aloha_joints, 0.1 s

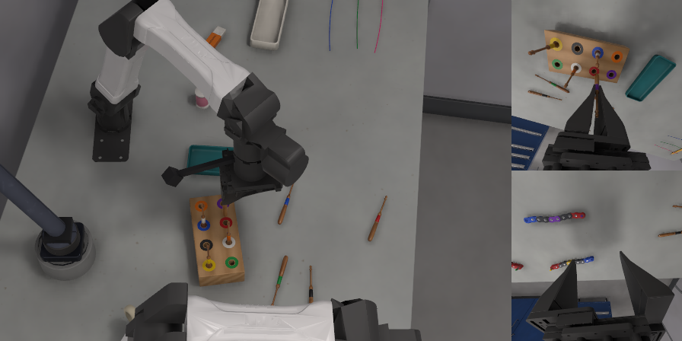R joints 0 27 70 85 90 0, 399 -296 127, -3 1 -100, 0 100 1, 75. L joints 42 19 85 76 90 49, 284 51 112, 1 -1 -100, -12 99 -1, 6. Camera 301 -699 1375, 2 54 -84, 100 -2 2
[0.737, 0.330, 1.475, 1.320, 1.567, 0.857, 0.08, 0.007, 0.476, 1.216, 1.483, 1.563, 0.002, 1.00]

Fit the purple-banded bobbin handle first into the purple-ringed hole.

[0.706, 0.246, 1.550, 1.307, 1.569, 0.827, 0.00, 0.007, 0.476, 1.216, 1.483, 1.563, 0.002, 1.00]
